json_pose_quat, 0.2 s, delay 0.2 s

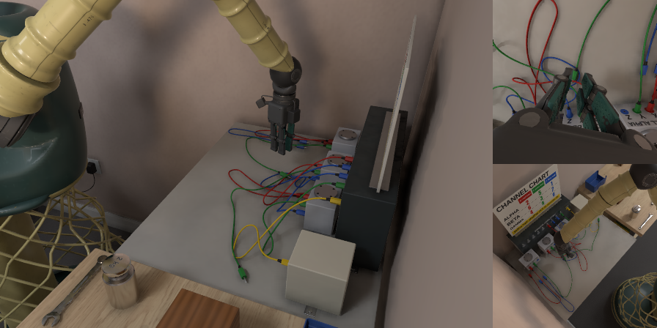R 762 -165 111, 0 0 -100, 86 52 0, 19. Base. Camera 401 -1113 709, 21 81 -55, 97 -26 0
{"arm": {"position": [0.762, -0.165, 0.111], "rotation": [0.000, 0.491, 0.871, 0.000], "gripper": 0.019}, "base": [0.000, 0.000, 0.000]}

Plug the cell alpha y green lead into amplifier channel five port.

{"arm": {"position": [0.739, -0.127, 0.051], "rotation": [0.000, 0.487, 0.873, 0.000], "gripper": 0.016}}
